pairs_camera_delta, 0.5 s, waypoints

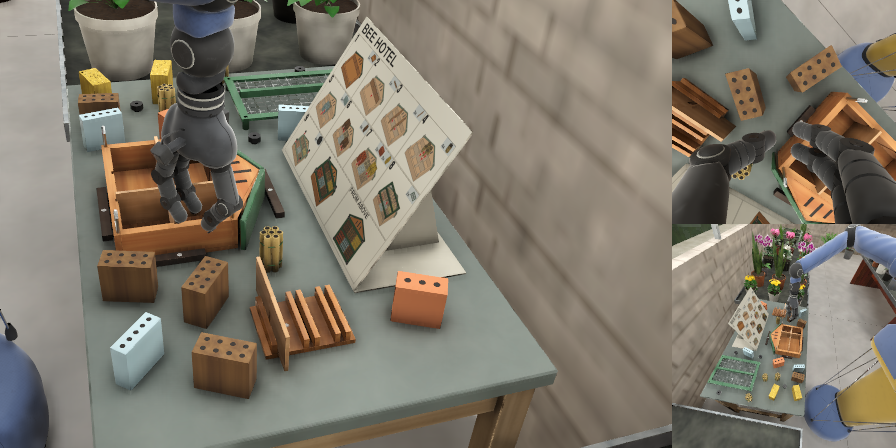R -199 -17 1062, -14 76 63, -81 -46 37, 20, tips 0 -22 176, 15 21 178, -15 20 178. Base. Camera 754, 7 -80 -60

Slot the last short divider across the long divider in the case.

position x=+80 y=+61 z=-71 rotation rx=+2.3 ry=-27.4 rz=-22.2 grip=+1 thumb thumb_x=+0 thumb_y=+0 thumb_z=+0 index index_x=+0 index_y=+0 index_z=+0 middle middle_x=+0 middle_y=+1 middle_z=+0 | base forward=+0 left=+0 turn_left=+0.0
